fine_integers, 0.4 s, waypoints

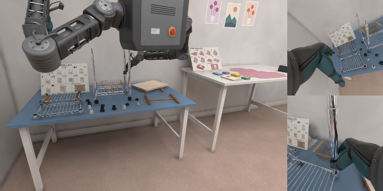R 592 -136 219, 13 52 -85, 97 -25 0, 12, tips 16 29 124, 15 66 125, 6 45 63, -10 43 56. L 295 458 500, 0 0 -100, -100 0 0, 96, tips 15 12 123, 21 -106 124, 4 -106 125, -13 -107 122. Base. Camera -744 535 529, 78 -52 -34, -55 -84 2
59171,-13559,21871,-21596,-16685,-6211,1194,1580,2890,12438,1541,6643,12511,648,4525,6278,-989,4285,5592,29488,45789,49971,-22204,22219,8,9600,1503,1197,12309,2111,-10565,12424,400,-10618,12530,-1255,-10691,12154,0,0,0

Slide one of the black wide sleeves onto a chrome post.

59120,-13482,21743,-21603,-16655,-6136,1384,1583,2676,12442,1547,6856,12516,648,4528,6271,-988,4309,5662,29546,45794,49949,-22205,22212,4,9600,1501,1196,12309,2111,-10563,12425,400,-10617,12531,-1256,-10692,12153,40,2,-6
